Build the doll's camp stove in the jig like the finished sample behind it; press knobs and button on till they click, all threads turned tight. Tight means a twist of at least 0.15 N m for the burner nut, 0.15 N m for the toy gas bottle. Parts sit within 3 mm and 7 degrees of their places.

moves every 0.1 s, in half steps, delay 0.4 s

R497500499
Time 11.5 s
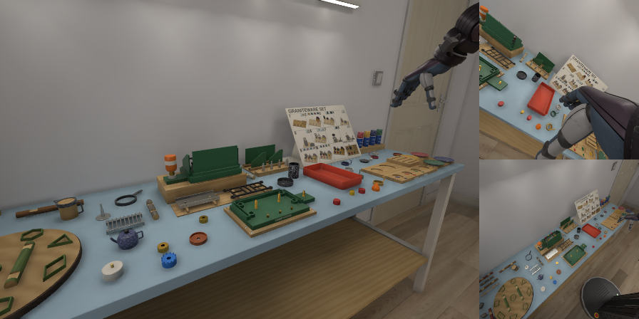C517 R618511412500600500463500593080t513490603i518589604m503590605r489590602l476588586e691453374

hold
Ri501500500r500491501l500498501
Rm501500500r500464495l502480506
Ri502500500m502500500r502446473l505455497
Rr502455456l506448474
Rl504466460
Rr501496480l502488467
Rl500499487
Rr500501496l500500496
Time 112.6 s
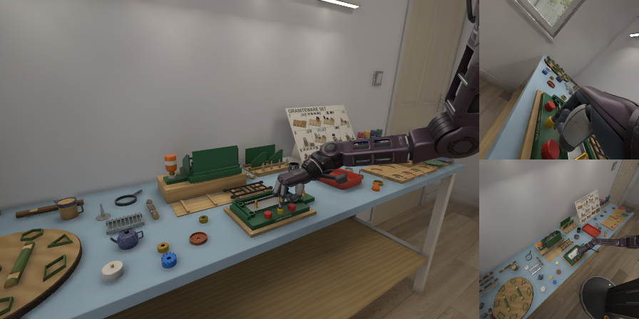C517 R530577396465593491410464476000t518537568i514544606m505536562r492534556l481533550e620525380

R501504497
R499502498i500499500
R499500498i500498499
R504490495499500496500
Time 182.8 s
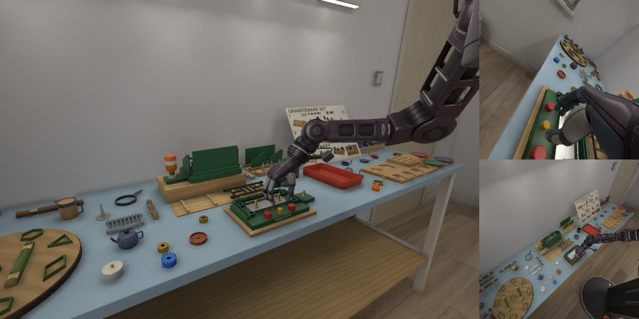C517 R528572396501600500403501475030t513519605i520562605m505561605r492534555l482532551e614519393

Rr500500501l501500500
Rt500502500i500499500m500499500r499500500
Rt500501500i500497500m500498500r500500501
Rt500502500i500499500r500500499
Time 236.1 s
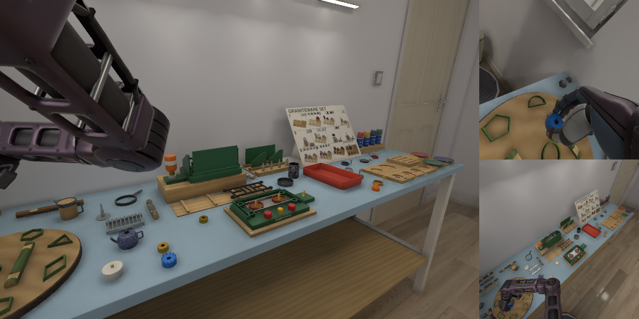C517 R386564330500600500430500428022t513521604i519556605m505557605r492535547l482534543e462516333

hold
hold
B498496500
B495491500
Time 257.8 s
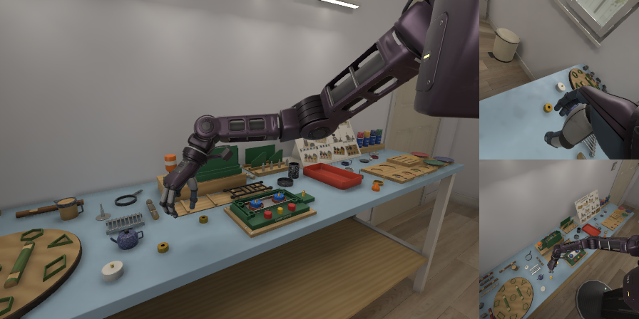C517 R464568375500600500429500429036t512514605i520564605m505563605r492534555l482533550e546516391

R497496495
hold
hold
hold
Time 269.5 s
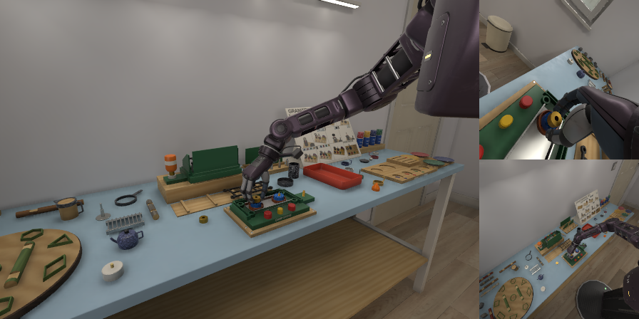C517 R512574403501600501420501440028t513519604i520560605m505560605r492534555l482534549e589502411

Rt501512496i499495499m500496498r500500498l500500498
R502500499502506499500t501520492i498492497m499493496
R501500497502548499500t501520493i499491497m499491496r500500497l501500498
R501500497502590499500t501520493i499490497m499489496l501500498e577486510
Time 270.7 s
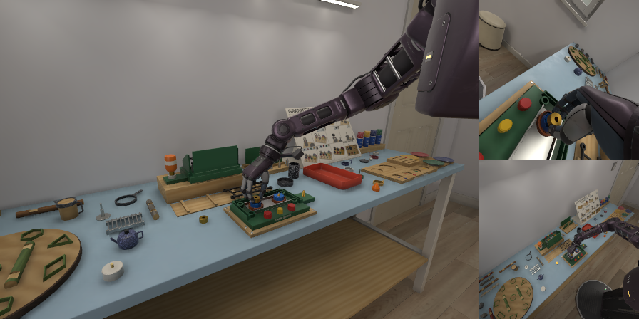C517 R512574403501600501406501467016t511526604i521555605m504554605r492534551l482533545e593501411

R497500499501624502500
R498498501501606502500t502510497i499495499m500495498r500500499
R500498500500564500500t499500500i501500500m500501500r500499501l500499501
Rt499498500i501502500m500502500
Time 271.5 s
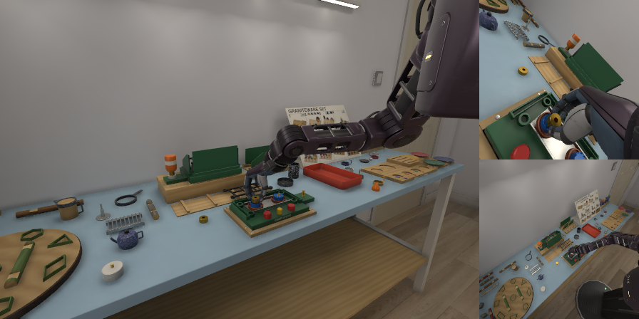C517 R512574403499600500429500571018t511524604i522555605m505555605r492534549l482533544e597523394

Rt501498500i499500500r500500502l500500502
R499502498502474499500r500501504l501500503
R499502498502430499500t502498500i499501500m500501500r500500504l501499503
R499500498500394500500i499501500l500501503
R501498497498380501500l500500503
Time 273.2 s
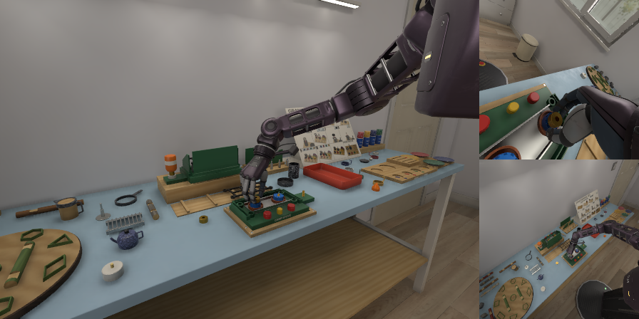C517 R512574403500600500451500413023t513522604i520557605m505557605r492533555l482532550e578506409

R501500497502550499500t501512496i499492498m500492498r500500498l500500498e543490507
R502502499502594499500t502520493i499489497m499490496r500500497l501500498
R503500498500616500500t502517495i500492498m500492497
R502500499501618502500t502518494i499491498m500492497r500500498l501500498
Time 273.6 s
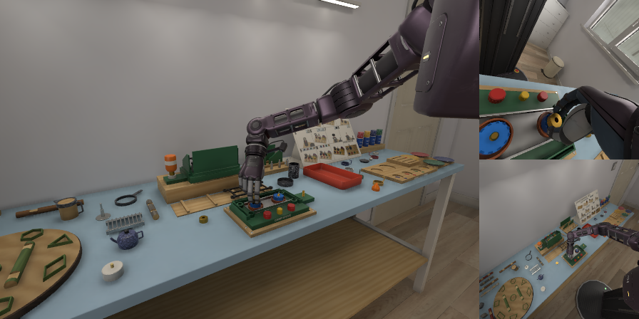C517 R512574403500600499474499404023t513523604i520560605m505558605r492533555l482532550e574506409

R501498497501610502500r500500498
R501500494498602501500m500491497r500500498l500500498e557506488
R499500496498598501500t503517494r500500498l500500498e552540470
R499500496498600501500
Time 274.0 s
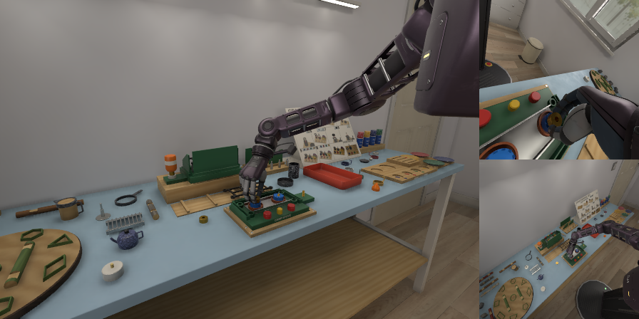C517 R512574403501600500433501426017t512526603i520556605m505555604r492533553l483532548e585504410

R498500497501606502500r500500498l500500498
R498500497501616502500
R497500499503624501500t503516495m499492497
R498498501503598501500t501508498i500496499m500497499
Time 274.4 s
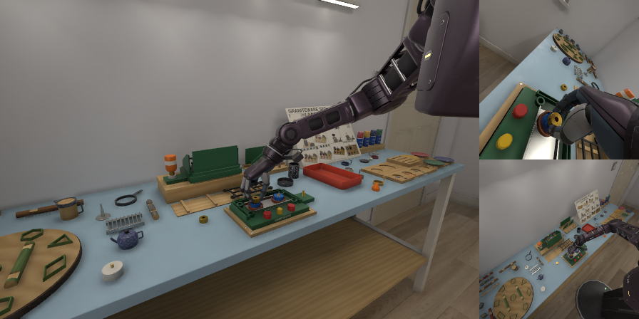C517 R512574403501600500401501484017t512526604i520556605m506555605r492533551l483533546e596505408

R498498501502556499500t499500500i500501500m500501500r500500501l500500501
Rt500498500i500503500m500503500
Rt500497500i500505500m500504500
R500500500500500500500
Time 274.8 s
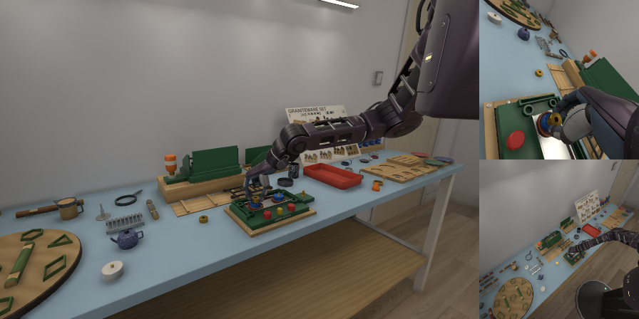C517 R512574403500600499420500560017t512525604i520555605m505554605r492533549l482533544e597523394

Ri500501500
hold
R501500497500498500500
R501502497502466499500
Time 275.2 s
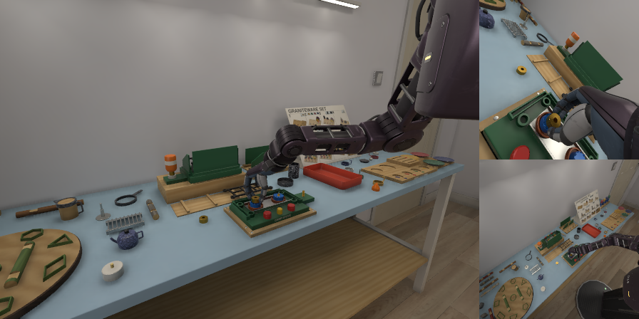C517 R512574403500600500430500571023t512522604i520558605m505557605r492533550l482533545e596525392

R499502498502420499500t500499500r500500501
R499500498500388500500t501498500i500501500m500501500r500500503l500500501
R499498498497378499500l500499502
R500496500498386501500r499500503l500501503
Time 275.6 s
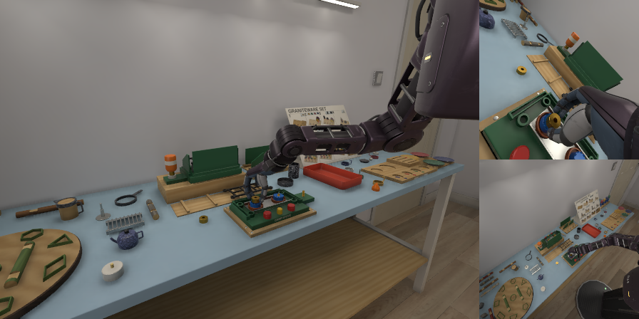C517 R512574403500600500429500570025t512521604i520559605m505559605r492533550l482533545e596525392

R499496503501396502500r499501503l500501503
R499496503501404502500t500499500l500500502
R498498501500400500500l500500501
R497498499498392501500r500500501l500500501
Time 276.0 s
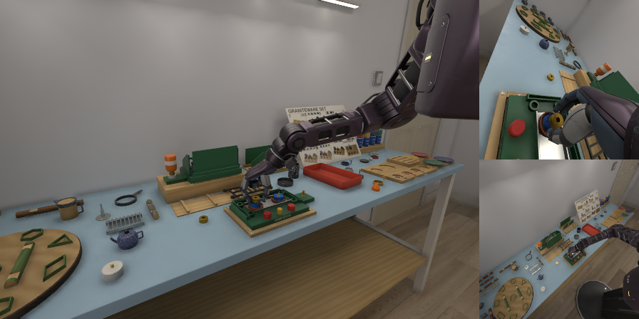C517 R512574402501600500400501501028t512519604i520560605m505560605r492533553l482532547e598509406

R496496498498382501500t500504500i500501500m500496500
R497496495498374501500e403510496
R498496497498394501500m500496500
R498498497500438500500t500504500m500501500
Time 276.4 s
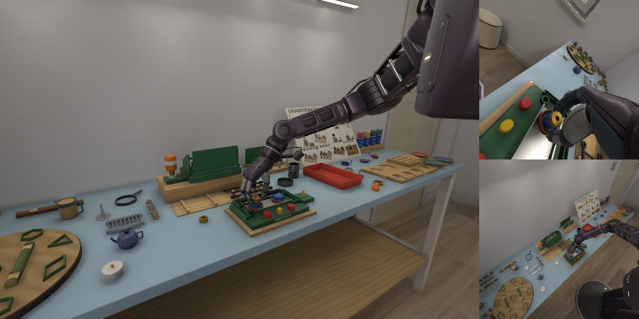C517 R513575403501600501420502440029t512519604i520560605m505560605r491534555l482533549e589505410

Rt500499500m500499500
R503498498t501505499i500497500m500497499r500500499
Rt501511497i499494499m500493498r500500497l501500498
Rt502515495i499492498m500492497
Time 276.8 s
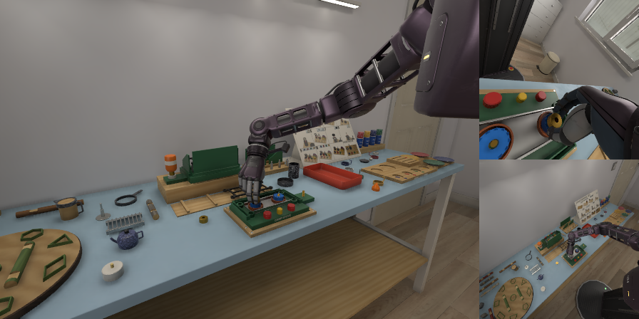C517 R512574403500600500473499404023t512523604i520561605m505557605r491534555l482533550e574506409

R501500497500522500500t500506498i500497499m500495498
R501500497500566500500t500508498i500498500m499493498r500500498l501500498e556490508
R502500499500604500500t501510498i500497500m499492498r500500498
R502500499500618500500t501513496i499496499m499491497r500500498l500500498
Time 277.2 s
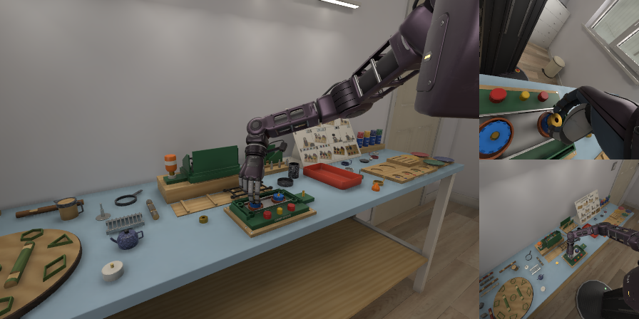C517 R512574403500600500474500403019t513525604i520557605m505557605r491534554l482533549e574506409

R502500499500614500500t502515496i499494499r500500498l500500498
R501500497500606500500t503516494i499492498m500490496r500500498e562490499
R499500496499600503500t503517494i499491498r500500498l500500498e555518482
R498500494499598503500r500501498l500501498e550548463
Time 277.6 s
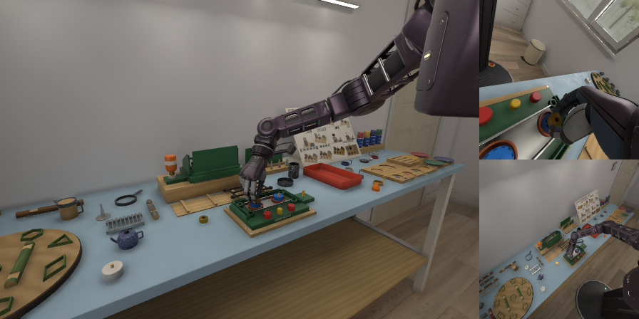C517 R512574403501600500435501424017t512526604i520557605m505555605r492534551l483533546e582505410

R498500494501602502500
R498500497500610500500
R498500497501618502500
R497500499501620502500t503514495i499494498m500493497r500501499l500501500
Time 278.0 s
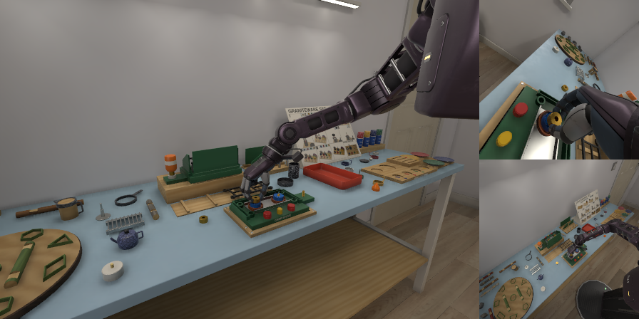C517 R512574403501600500401501488016t512527604i520557605m505554605r492534549l482533544e597506408

R498498501503586501500t501505499i500498500m500498500r500501500l500501500
R498498501502542499500t500499500i500501500m500501500r500499500l500499500
R498500501t500497500i500504500m500504500r500499501l500499500
Rt500497500i500505500m500504500
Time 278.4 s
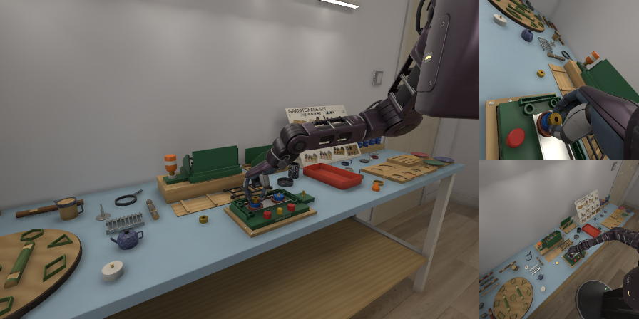C517 R512574403500600499413500549016t511527604i520556605m505554605r492534548l482534543e599517400

Ri500503500
Ri500499500
hold
R499500498500492500500
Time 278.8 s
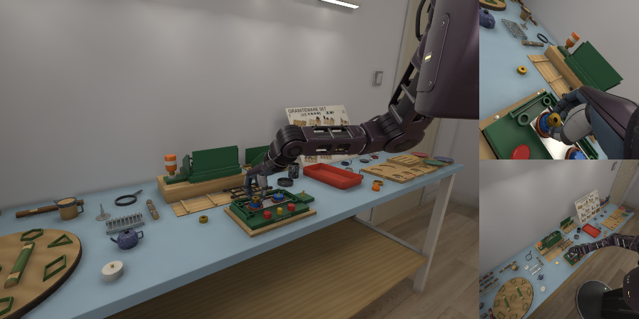C517 R512574403500600500430500571021t511523604i520558605m505556605r492534548l482534543e597525392

R499500498500454500500t501498500m500501500r500500501l500500501
R499500498500410500500t501497500i500501500r500500503l500500503
R501500497500382500500t502497500r500499503
R502498499500378500500r500500505l501499505
R501498502500390500500m501501500
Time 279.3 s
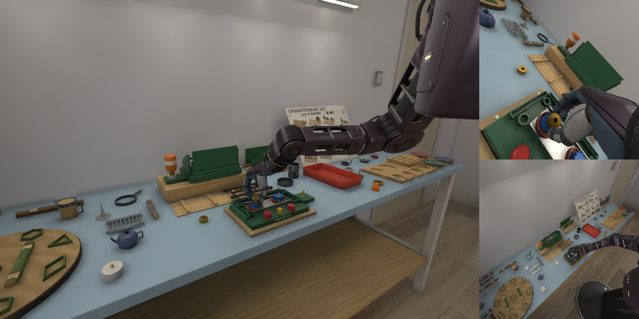C517 R512574403500600500429500570023t511522604i520559605m505558605r492534548l482534543e597525392

R501496504498400501500
R499496503498404501500r500500502
R498496501498398501500l500500501
R496498498498390501500t500502500i500502500m500497500
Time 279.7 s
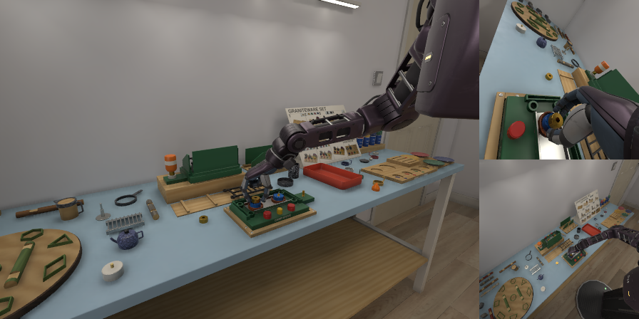C517 R512575402501600500401501513027t512519604i520559605m505559605r492533552l482533547e599512404

R497498495498378501500t500504500m500495500
R497498495499376503500e400506498
R498496497499408503500t500503501m499500500
R500496500500452500500t500503501i500501501m500501500
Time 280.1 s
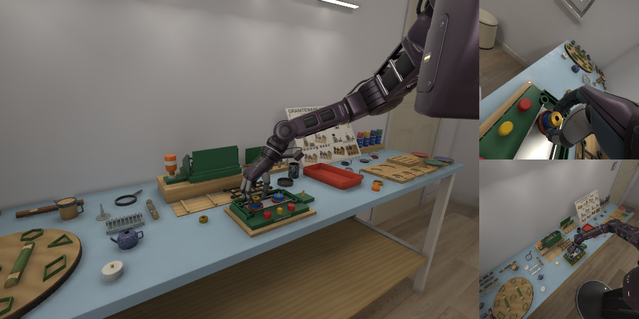C517 R513574403501600500413501451028t513519604i520560605m506560605r492534555l482533549e591505410

Rt500499500m500499499
R503500498502502499500t501508497i499496499m500494498r500500499l500500499
R501500497502538499500t501518494i499489498m499488497r500500497l500500498
R501500497502582499500t502520493i499489497m499488496l501500498
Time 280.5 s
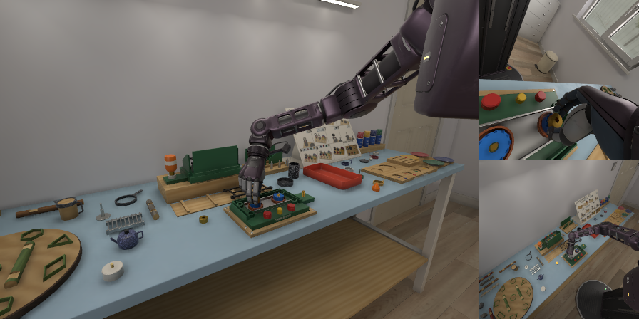C517 R512574403499600500468500405024t513523604i520562605m506557605r492534555l482533550e575506409

R502500499500612500500t501517495i499493499l501500498e592482510
R502500499501618502500t501518494m500488496r500500498l501501498
R500500500501614502500t501519493i499494499m500487495r500500498
R499500498500606500500r500500498l500500498e561500490
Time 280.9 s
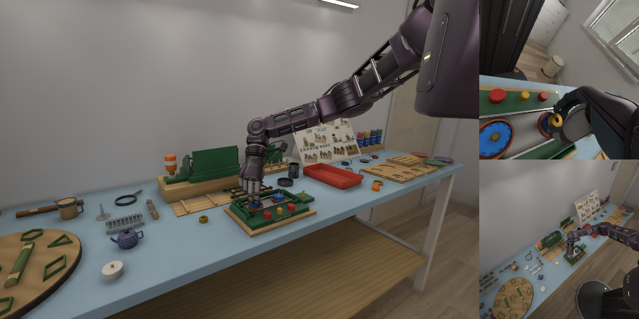C517 R512574403500600500468500405019t513525604i520558604m505556605r492534554l482533549e575506409

R498500497498600501500t500518493r500500498l500500498e552530474
R498500497498600501500r500500498
R499500498501604502500
R497500499501610502500r500501498l500501498
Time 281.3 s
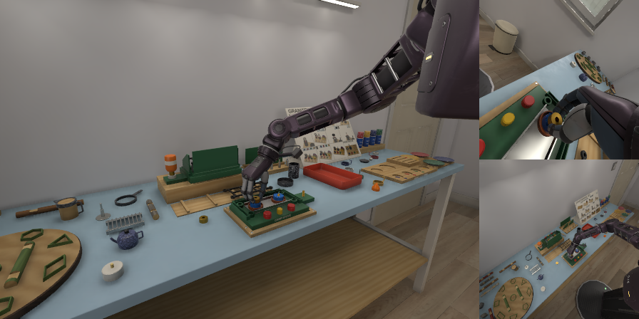C517 R512574403501600501413501450016t514527604i520556605m505556605r492534552l483533547e590503411

R498500501503622501500
R498500501500608500500t500511497i500497499m500493498r500500499l500500499
R499500503502568499500t500501500i500499500m500499500r500499501l500499501
R499500503502526499500t500498500i500502500m500502500l500500501
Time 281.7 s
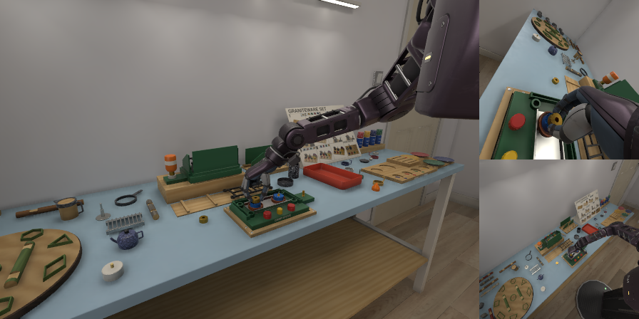C517 R512574402501600499401501512016t514526604i520556605m505555605r492533550l482533545e598510405

Rt500497500i500505500m500504500l500500501
Rm500504500
hold
Rt499500499i500499500m500502500
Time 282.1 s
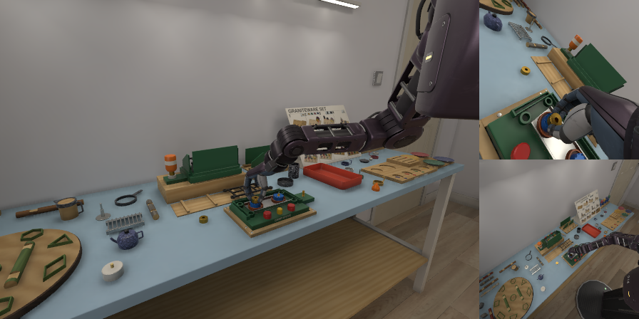C517 R512574402500600499428500570018t514525604i520556605m505555606r492534548l482534543e597524393

hold
R498500497500478500500
R498500497500434500500
R499500498500396500500
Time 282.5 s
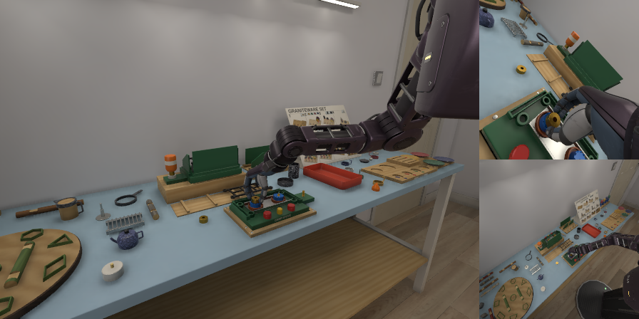C517 R512574403500600500430500571025t514522604i520560605m505560606r492533549l482534544e596524393

R502498499500380500500t500499500
R500498500498382501500t500498501r500500501l500500501
R499498503498396501500i500501501r500500503l500500502
R499498506500406500500t500498501l500500503
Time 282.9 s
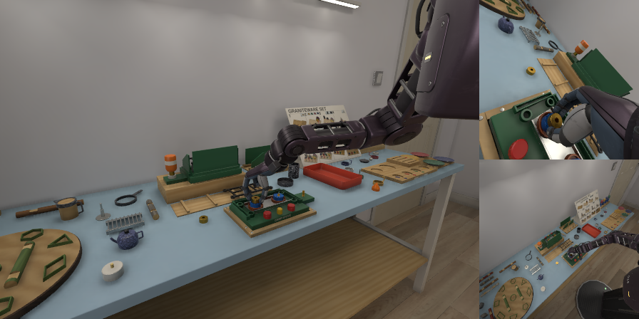C517 R512574403500600500414500552025t513521604i520558605m505561606r492533549l482534544e598521396

R499498503500406500500l500500502
R499496498500396500500i500501500r499501504l500499504
R497496495498386501500t500505500i500496500m500494500
R498496497498378501500i500498500
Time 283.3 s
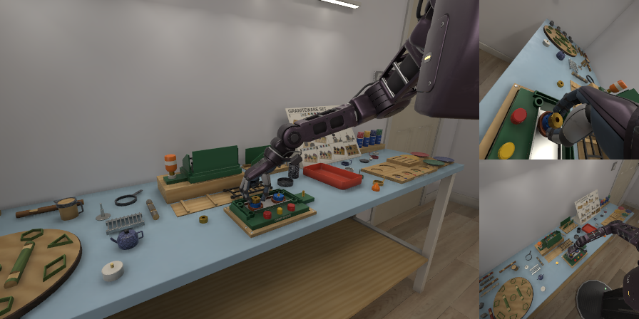C517 R512575403501600500403501475028t513519604i520559605m505561606r492533552l482534546e594504409

R498498497498382501500t500505500i500499500m500494500r500500501e403510493
R499498496498420501500t500502499i500498499m500499499
R501498497500462500500t500508497i499494498m500496497r500500498l501500498
Rt501514496i499491498m500494497
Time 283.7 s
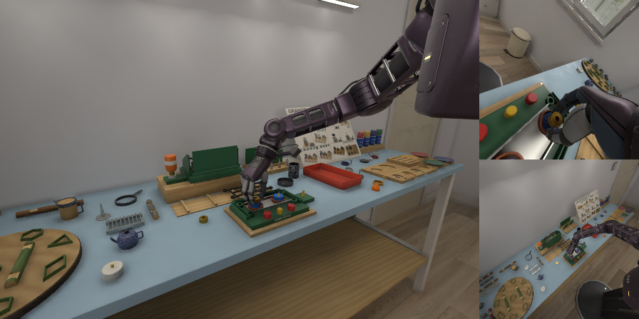C517 R512574403501600501434501425024t513521605i520558606m505558606r491534555l482533550e587505410

R503498498502510499500t500508498i499496499m500497499r500500497
R502498499502552499500t501509498i499495499m500496499l501500498
R502500499500594500500t501511496i499494498m500495498r500500498
R502498499500616500500t502512496i499493498r500500498l501500498
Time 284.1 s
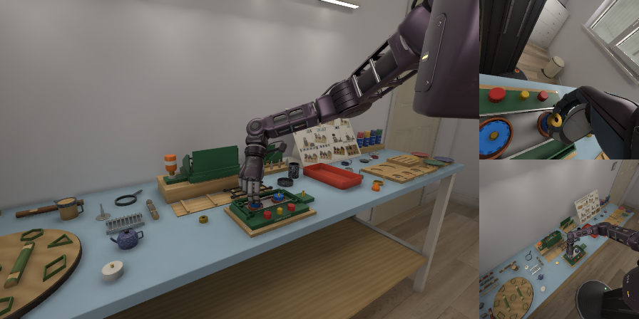C517 R512574403500600500474500403018t513525604i520557605m505555605r492534555l482533549e574506409

R502498499501618502500t503515495i499491498m500493497r500500498l500500498
R501498497501610502500t503516494i499490497m500492497r500500498
R501498494499604503500t503517494i499489497r500500498l500500498e558504489
R498498494498598501500m499492497r500500498e552536470
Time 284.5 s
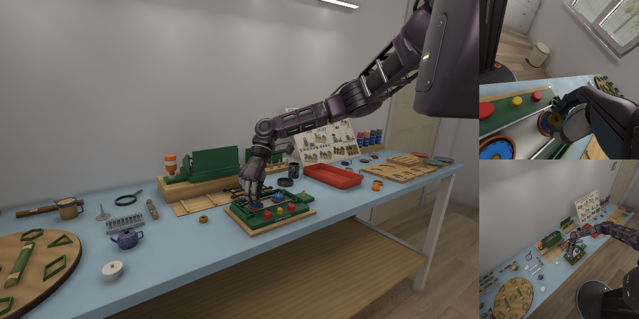C517 R512574403501600500440501420017t512526604i520556605m505555605r492534552l483533547e580506409

R498498494498600501500r500501498l500501498
R498498497501606502500
R498498497503614501500
R497498499503624501500t505516495i498492498m500494498r500501499
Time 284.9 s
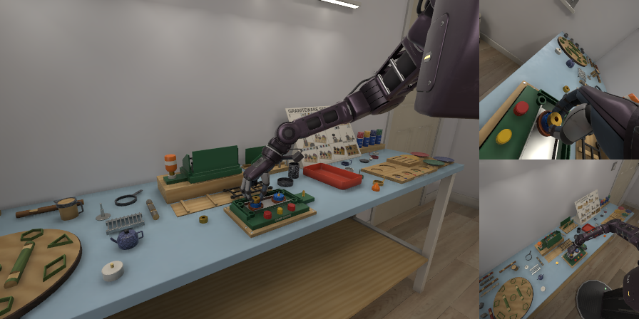C517 R512575403501600500403501477016t512526603i521556605m506555604r492533550l482533545e594504410

R497498499501598502500t502507498i499496499m500497499
R498498501502556503500t500499500i500501500m500501500r500499500
Rt499498500i500503500m500503500r500499501
R500498500t500497500i500504500m500504500
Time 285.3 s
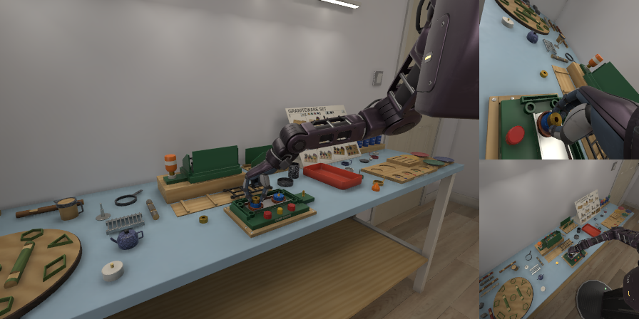C517 R512574403501600499414501552016t511526604i521555605m505554604r492535548l482534543e598520397

hold
Ri500501500
Rt500498500m500501500r500500502l500500501
Rt501497500i500501500m500502500l500499504
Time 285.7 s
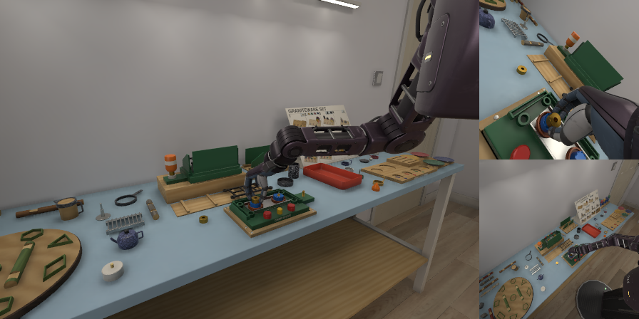C517 R512574403499600500430500571021t511523604i520558605m505556604r492534548l482534543e597526392

R499500498499466498500r500501504
R498500497501420497500t501498501m501501501r500500503
R500500500502386499500m501501501r500499503
R502500499500374500500r500499503l500500501
R501498502498382501500l500500501
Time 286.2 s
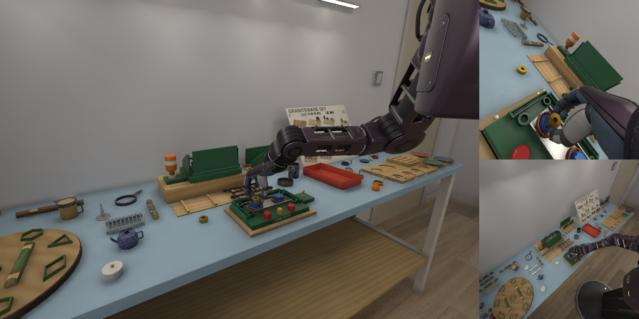C517 R512574403499600500429500571026t511520604i520559605m505559604r492534550l482533545e597526391

R501496504498396501500l500500501
R498498504500406500500l500500502
R498498501500400500500
R498498497498390501500t501502500m500498500
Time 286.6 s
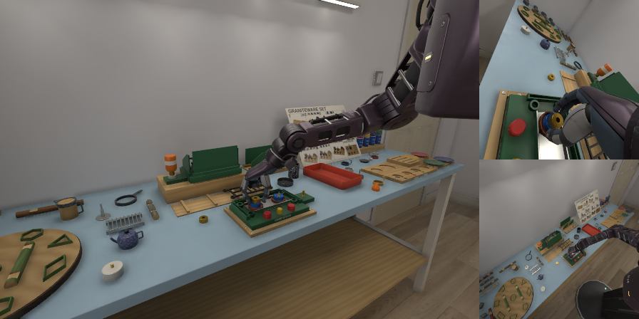C517 R512575402501600500400501507029t512519605i520560605m506560605r492533554l482533548e599513403

R498496497498380501500t501506500i499496501m500495500
R498496497498376501500m500494500e403508496
R498496497498400501500t500505500i500495500m500495500
R501498497500444500500t500502499i500498499m500498499
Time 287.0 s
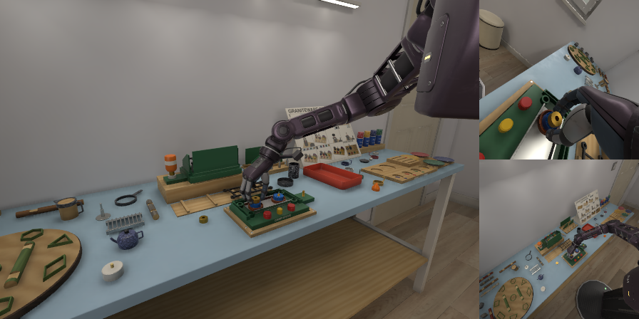C517 R512575403501600501421502439028t512519605i520560605m506560605r492533555l482533550e589506409

Rt500509497i500495498m499495498r500501499l501500499
Rt501516495i499494498m499493497r500500497l501500498
R502498499500500500500
Ri499494499m500492497l501500498
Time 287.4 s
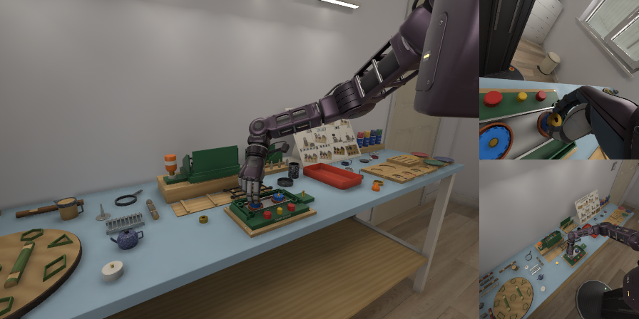C517 R512574403500600500470500404020t513523605i520556606m506556606r492533555l482533550e576507409

Ri499493499m500491497r500500498l501500498
R501498497500510500500r500500498
R501500497502550499500r500500498l500500498e544492508
R501500497502594499500
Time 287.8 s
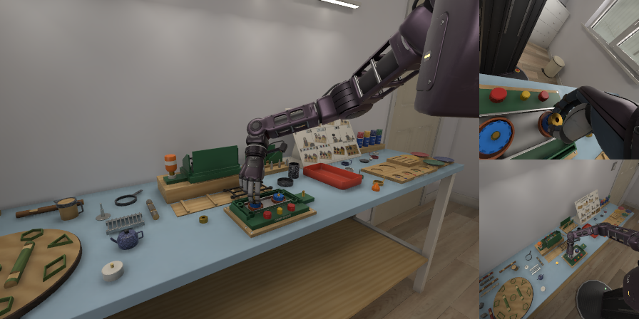C517 R512574403500600500474500404017t513526604i520555605m505556605r492533553l483533548e574507408

R502500499500618500500t500514495i499494498m500492497r499500498l500500498
R501500502501620502500t500517494i499493497m500491496
R500500500501612502500t501519493i499492497m500490495r500501498l500501499
R499500498499602503500t501520493i498490497m500488495l500501499e558510485
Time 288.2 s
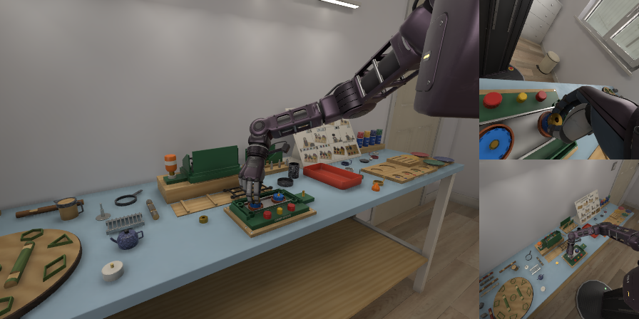C517 R512574403501600501448501414017t513525604i520555605m505555605r492533550l483533545e580506410

R498500497498598501500r500501499e551542465
R499500498498602501500t501519493i498491498m500489496r500501499l500501499
R499500498500608500500
R498500501503616501500t502520492i499491497
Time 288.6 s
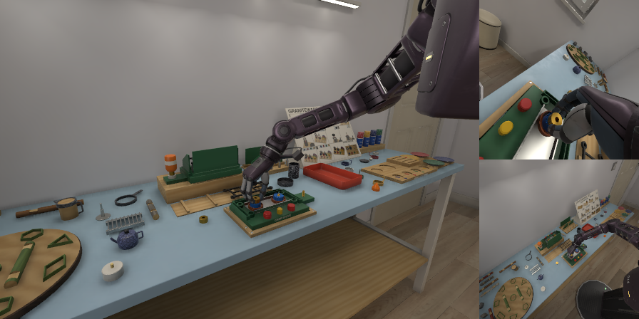C517 R512575403501600500405501470016t513526604i520555605m505556605r492534548l482533544e594504410

R498500501503622501500t502517494i499492498m499490496
R499498503503594501500t501507498i499497499m499496499
R499498503501550502500t500499500i499501500m500501500
Rt500497500i500503500m500503500
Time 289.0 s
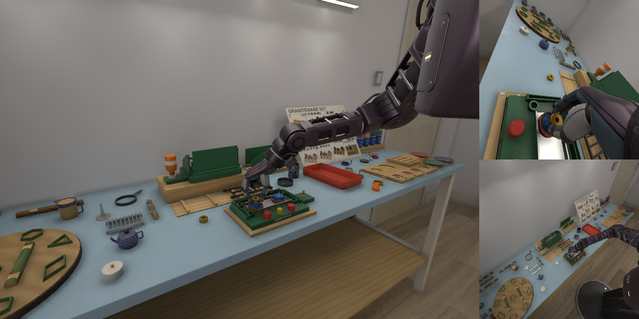C517 R512575402501600499407501536016t512526604i520554605m506556605r492535548l482534543e599517400

Rt500496500i500505500m501505500
R499500498
Rm500502500
Rt499499500r500500501l500500501
